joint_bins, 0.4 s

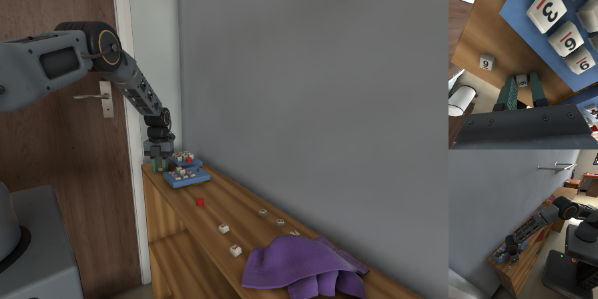R joints -39 62 67 0 51 -7, 508 365 14, 0 0 -100, 72 -69 0, 26. Torso joints 465. Base. Camera 164 -386 318, 63 72 -28, 75 -66 2

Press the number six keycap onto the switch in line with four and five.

128 128 128 128 128 128 1 128 128 128 128
